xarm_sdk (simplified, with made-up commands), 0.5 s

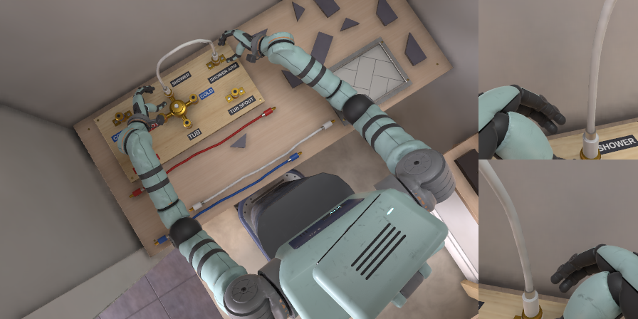R 640 -100 104, 17 67 -72, 98 -22 2, 45, tips 13 11 104, 18 68 105, 3 68 105. L 642 158 108, 10 -65 -75, -99 -10 -5, 45, tips 14 -10 105, 18 -68 106, 3 -67 106. Base. Camera 259 118 1147, 7 -5 -100, -58 -82 0
right.set_servo_cartesian([640.0, -99.8, 104.4, 178.3, -43.9, 78.6])
right.set_gripper_position(472)
right.move_thumb(13.2, 10.8, 104.1)
right.move_index(18.3, 68.1, 105.3)
right.move_middle(3.5, 68.2, 105.0)
left.set_servo_cartesian([641.6, 157.5, 107.6, -176.5, -40.9, -86.5])
left.set_gripper_position(470)
left.move_thumb(13.7, -10.4, 104.7)
left.move_index(17.8, -67.8, 105.6)
left.move_middle(2.9, -67.3, 105.8)
base.move(0.0, 0.0, 0.0)

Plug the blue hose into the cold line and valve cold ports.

right.set_servo_cartesian([594.2, -124.3, 111.5, 176.5, -23.7, 81.1])
right.set_gripper_position(513)
right.move_thumb(12.9, 9.3, 104.1)
right.move_index(18.3, 69.9, 105.1)
right.move_middle(3.5, 70.5, 104.9)
left.set_servo_cartesian([598.7, 199.3, 113.5, -176.2, -21.2, -87.3])
left.set_gripper_position(512)
left.move_thumb(12.9, -9.2, 105.1)
left.move_index(17.8, -70.0, 105.5)
left.move_middle(3.0, -69.7, 105.8)
base.move(0.1, 0.0, 0.0)
